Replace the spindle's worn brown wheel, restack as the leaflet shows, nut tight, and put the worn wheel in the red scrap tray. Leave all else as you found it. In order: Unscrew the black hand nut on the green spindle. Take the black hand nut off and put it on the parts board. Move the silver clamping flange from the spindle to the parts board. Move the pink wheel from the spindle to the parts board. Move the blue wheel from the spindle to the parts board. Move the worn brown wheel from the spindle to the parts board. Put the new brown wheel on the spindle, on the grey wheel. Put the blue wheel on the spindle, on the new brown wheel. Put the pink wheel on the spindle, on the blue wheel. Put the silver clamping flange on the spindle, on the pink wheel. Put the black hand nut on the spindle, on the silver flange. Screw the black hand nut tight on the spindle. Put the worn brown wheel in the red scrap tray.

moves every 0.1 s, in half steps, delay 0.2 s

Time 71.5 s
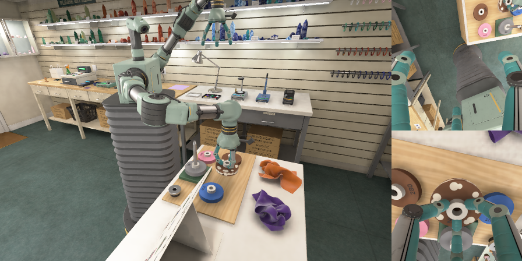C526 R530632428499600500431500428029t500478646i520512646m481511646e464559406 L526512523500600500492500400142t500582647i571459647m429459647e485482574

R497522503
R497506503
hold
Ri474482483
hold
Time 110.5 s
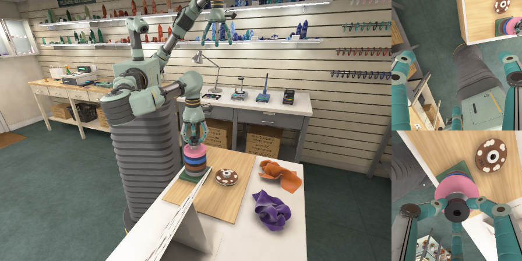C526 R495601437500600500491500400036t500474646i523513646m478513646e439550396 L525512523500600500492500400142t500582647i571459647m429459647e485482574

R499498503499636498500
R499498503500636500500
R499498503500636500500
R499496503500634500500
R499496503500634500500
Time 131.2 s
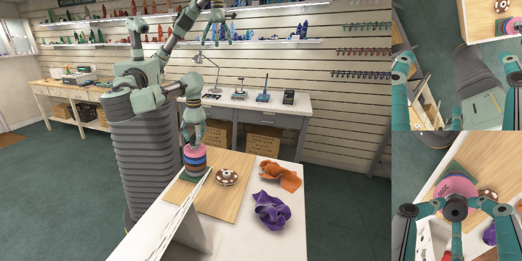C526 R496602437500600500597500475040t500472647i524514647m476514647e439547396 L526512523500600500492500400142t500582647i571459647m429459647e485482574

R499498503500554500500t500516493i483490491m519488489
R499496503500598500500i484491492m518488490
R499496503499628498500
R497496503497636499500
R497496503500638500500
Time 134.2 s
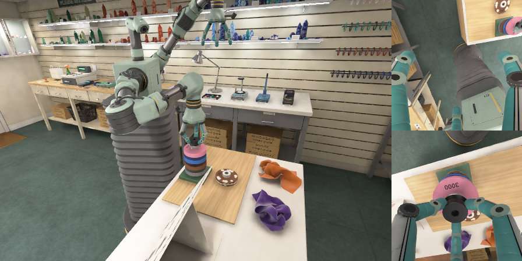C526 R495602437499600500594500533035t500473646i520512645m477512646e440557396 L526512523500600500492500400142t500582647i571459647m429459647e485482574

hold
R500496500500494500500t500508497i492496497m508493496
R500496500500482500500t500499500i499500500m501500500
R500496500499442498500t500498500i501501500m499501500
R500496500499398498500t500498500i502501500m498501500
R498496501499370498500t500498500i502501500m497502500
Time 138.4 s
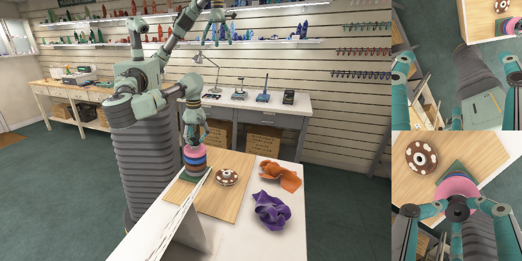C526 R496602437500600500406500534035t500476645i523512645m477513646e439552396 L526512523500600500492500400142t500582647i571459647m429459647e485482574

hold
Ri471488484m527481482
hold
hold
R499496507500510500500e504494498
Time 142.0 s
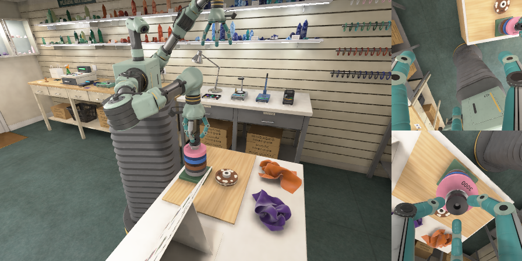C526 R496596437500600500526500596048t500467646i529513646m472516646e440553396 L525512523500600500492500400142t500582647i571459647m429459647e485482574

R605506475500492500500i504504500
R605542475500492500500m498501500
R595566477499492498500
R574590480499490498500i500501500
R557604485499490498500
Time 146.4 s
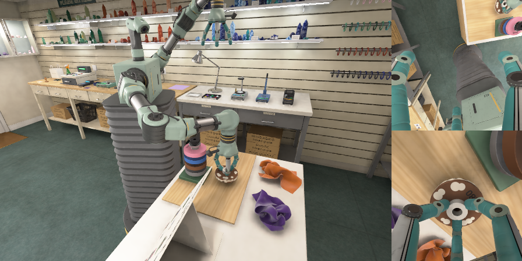C526 R529632428500600500500500600029t500478646i520511645m480512646e462569406 L526512523500600500492500400142t500582647i571459647m429459647e485482574

R499370503498468501500
R496368500498466501500
R494368496500466500500
R492368486500464500500
R489370476500464500500
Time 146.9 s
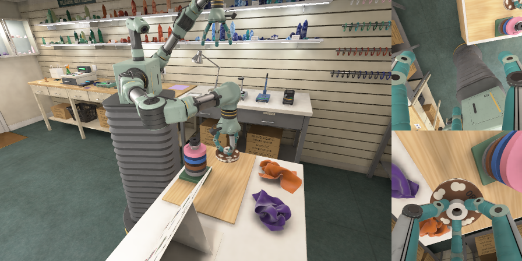C526 R529607428501600500478500597029t500478646i519511645m480512646e463558405 L526512523500600500492500400142t500582647i571459647m429459647e485482574

R484374464500462500500
R481380452500462500500
R474392437500464500500
R470404424500464500500
R465422408498466501500
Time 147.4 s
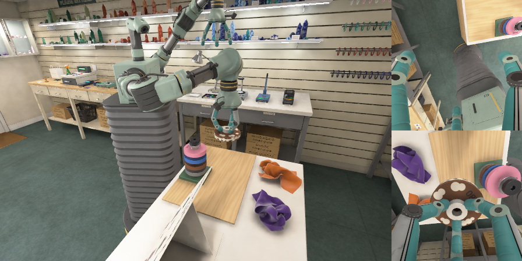C526 R527579420501600500450500587029t500478646i519511645m480512646e460541404 L526512523500600500492500400142t500582647i571459647m429459647e485482574

R463436398498466501500
R461456399498468501500
R463472407500470500500
R472484427498472501500
R480490450498476501500
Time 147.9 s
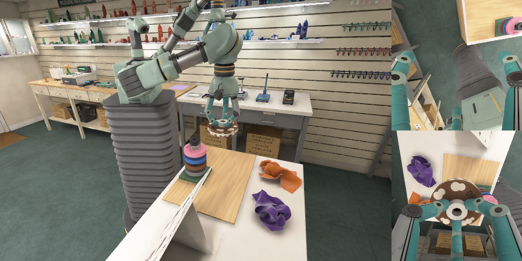C526 R519565397500600501430500571029t500478646i519511645m480512646e453530403 L526512523500600500492500400142t500582647i571459647m429459647e485482574

R489492476498484501500
hold
hold
hold
hold
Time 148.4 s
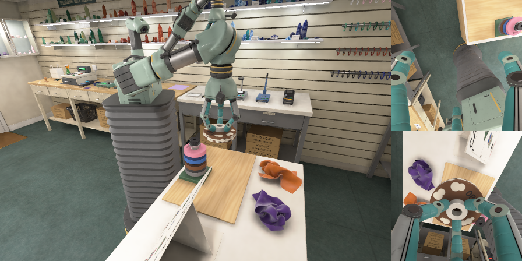C526 R516564388500600501421499561029t500478646i519511645m480512646e451528403 L526512523500600500492500400142t500582647i571459647m429459647e485482574

hold
hold
R495498504
hold
hold
hold
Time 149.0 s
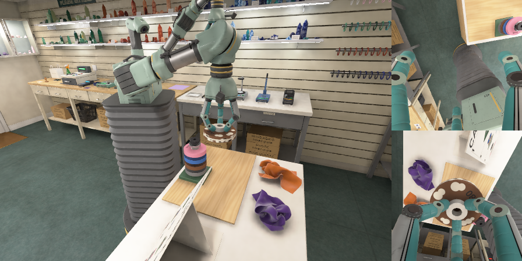C526 R516564388500600500421500561029t500478646i519511645m480512646e451528403 L526512523500600500492500400142t500582647i571459647m429459647e485482574

Ri476485486m526482483
B499497501
B496493503
B493488506
B490483509
B488477511
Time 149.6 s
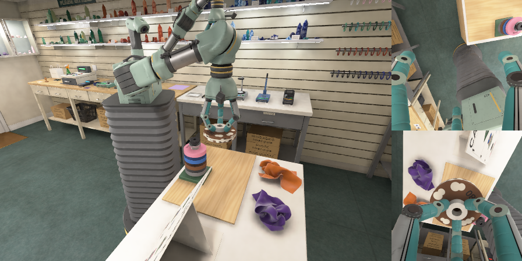C526 R516564388500600500420500561029t500478646i519511645m480512646e450528401 L526512523500600500492500400142t500582647i571459647m429459647e484482573

B485472513
B483468515
B481464517
B479460519
B476456521
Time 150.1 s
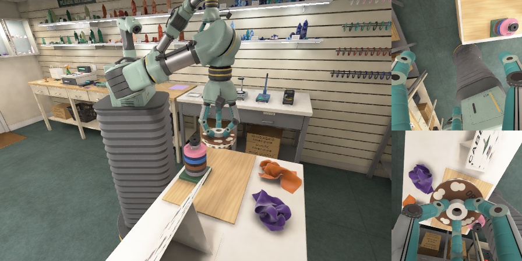C526 R514564380500600500418500557029t500478646i519511645m480512646e448528390 L517512515500600500497500400142t500582647i571459647m429459647e474482563

B475452522
B473449524
B472447525
B471444526
B470442527
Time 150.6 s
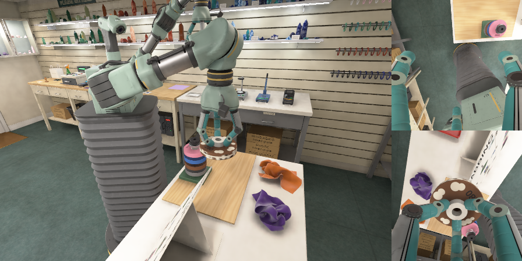C526 R513564365500600500414500550029t500478646i519511645m480512646e446528370 L505512500500600500505500400142t500582647i571459647m429459647e458482545

B469441528
B469440528
B469440529
B468440529
B468440528
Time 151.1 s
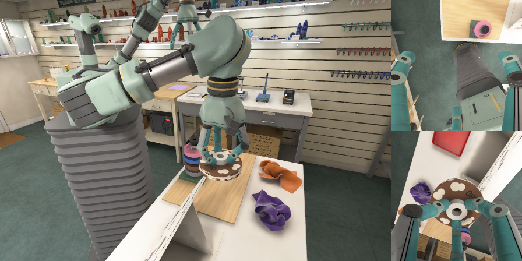C526 R512564344500600500408500540029t500478646i519511645m480512646e446528339 L489512477500600500516500401142t500582647i571459647m429459647e436482513

B469440528
B470442527
Rm525481483 B471444526
B472446525
B473449524
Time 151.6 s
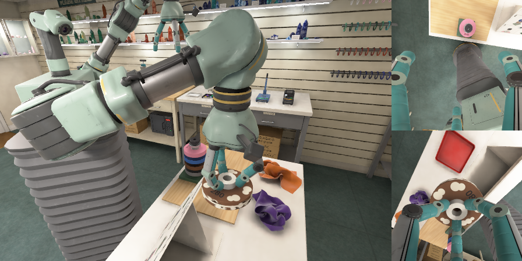C526 R514564326500600500405500531029t500478646i519511645m480512646e447528318 L478512456500600500525500403142t500582647i571459647m429459647e423482491

B475452523
B477456521
B478459519
B480463518
B483467516
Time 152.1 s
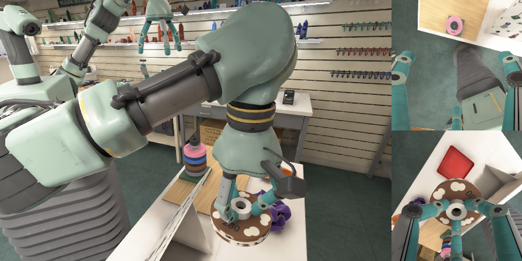C526 R517564309500600500403500523029t500477646i519511645m480511646e452528295 L470512436500600500534500406142t500582647i571459647m429459647e412482466

B485472513
B487477511
B490482509
B493487506
B496493503
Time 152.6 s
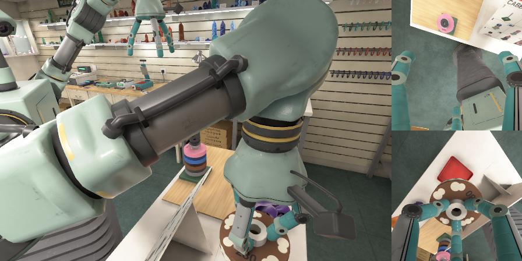C526 R520564299500600500402499517029t500477646i519511645m480511646e455528282 L465512423500600500539500408142t500582647i571459647m429459647e406482450

Rt499522488i478486486m526482482
hold
hold
hold
hold
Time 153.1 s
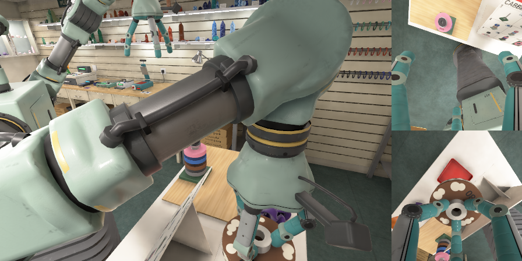C526 R520564298500600500401500516029t500477646i519511645m480511646e456528279 L464512421500600500540500408142t500582647i571459647m429459647e405482446

hold
hold
R495494504e501486508
Re500476509 L494500507
Re495468509
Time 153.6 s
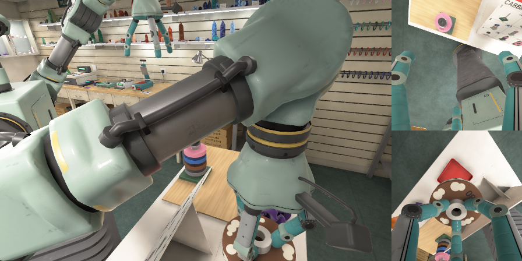C526 R520564297500600500401500516029t500477645i519511645m480511646e455528278 L464512420500600500540500408142t500582647i571459647m429459647e405482446

Re498470510
Re498472510
Re499472512
Re497470512
Re498468514
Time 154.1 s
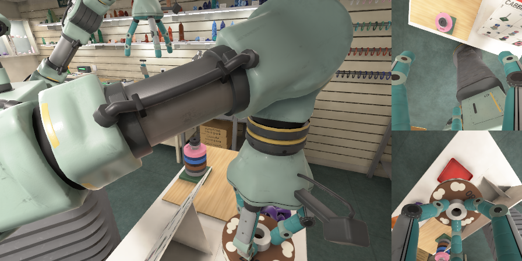C526 R520564298499600500401499516029t500477645i519511645m480511646e453521279 L464512421500600500540500408142t500582647i571459647m429459647e405482446

Re498468516
Rt499522489i478485487m527483482
hold
hold
hold
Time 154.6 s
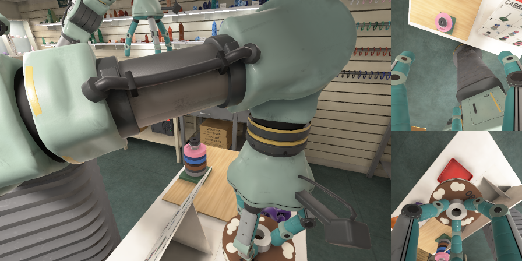C526 R520564298500600500401499516029t500477645i519511645m480511646e452515281 L464512421500600500540500408142t500582647i571459647m429459647e405482446

R495514502
R496536506499500498500e509532491
R496566511e512556484
R497588512e515576480
R497606512
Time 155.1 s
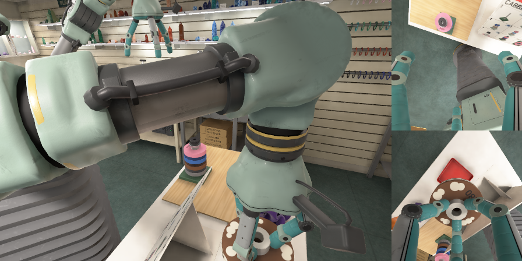C526 R520567298500600500401500516029t500478645i520511645m480511646e452518279 L464512421500600500540500408142t500582647i571459647m429459647e405482446

R496614511
R495616509
R495618509t499522489i478486487m526481482
R494616507
R496618506
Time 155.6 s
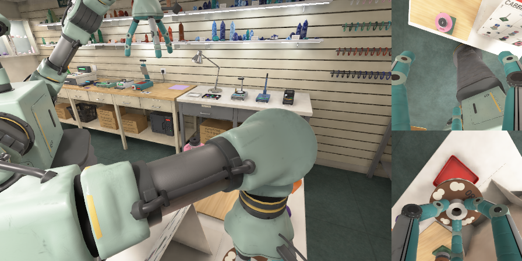C526 R520594300500600500401500516029t500478645i520510645m480512646e454536274 L465512421500600500540500408142t500582647i571459647m429459647e405482446

R495618504
R497616503
R495608504
R497598503
R496584502
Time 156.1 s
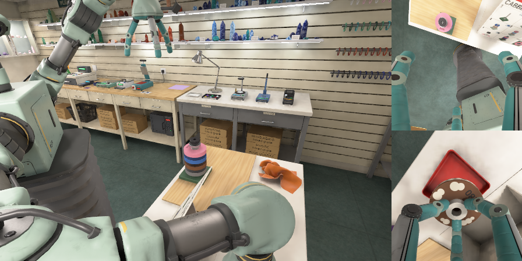C526 R520623301500600500401500516029t500477645i520510645m480511646e457547276 L464512421500600500540500408142t500582647i571459647m429459647e405482446

R496568500
R495548502
R496530502
R496514502
hold
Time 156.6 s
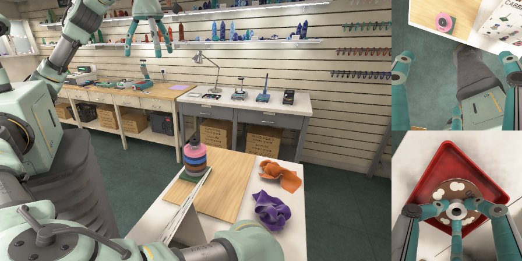C526 R520641301500600500401500516029t500477645i520510645m480511646e459553278 L464512421500600500540500408142t500582647i571459647m429459647e405482446

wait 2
Rt499522489i478487487m526480482
R496498502t499517492i483490491m520485487
R496496502t500506498i494496498m507494497
R496492502t500499500i501500500m499500500
R496476502t500498500i502501500m498501500
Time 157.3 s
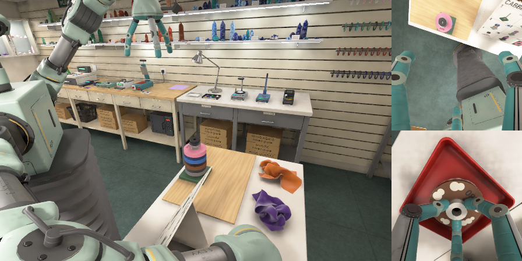C526 R520642301500600500401500516029t500477646i520511645m480511646e459554278 L464512421500600500540500408142t500582647i571459647m429459647e405482446

R498456501t500497500i502502500m497502500e501478497
R496424502t500497500i503502500m497502500
R496400502t500488500i511507500m489506500
R495384502t500480501i518511501m483510501
R496378500t500477500i520512500m480512500
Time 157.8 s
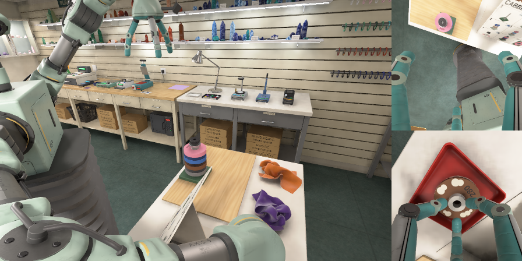C526 R520633301501600500401501516038t500473646i523513646m476514646e458550277 L465512421500600500540500408142t500582647i571459647m429459647e405482446

R496374500t500484500i515509500m485509500
R498376501
R499384503t500497500
R497398503
R496422502
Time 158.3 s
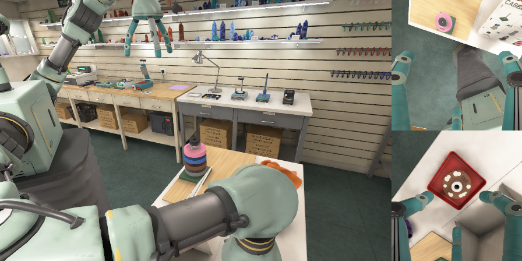C526 R520606301501600500401501516087t500449646i544525646m456526646e455541274 L464512421500600500540500408142t500582647i571459647m429459647e405482446

R496446502
R496470500
hold
hold
hold
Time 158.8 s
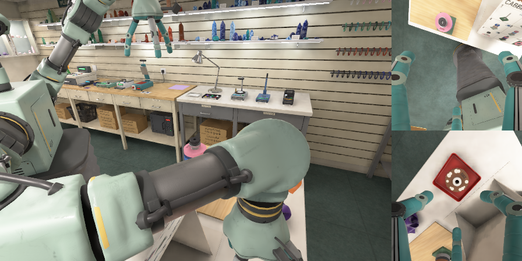C526 R520592301500600500401500516088t500448646i545526646m455526646e454534275 L464512421500600500540500408142t500582647i571459647m429459647e405482446

hold
hold
R496496502
hold
hold
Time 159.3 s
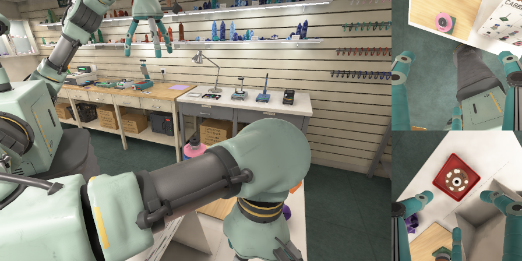C526 R520592301500600500401500516088t500448646i545526646m455526646e454534275 L464512421500600500540500408142t500582647i571459647m429459647e405482446

hold
hold
hold
hold
hold
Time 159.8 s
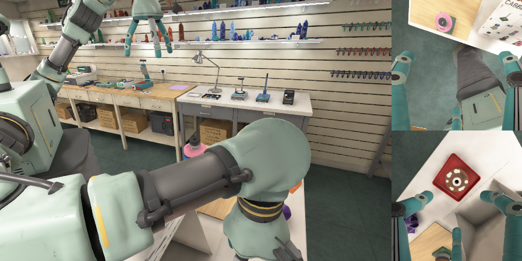C526 R520592301500600500401500516088t500448646i545526646m455526646e454534275 L464512421500600500540500408142t500582647i571459647m429459647e405482446

done
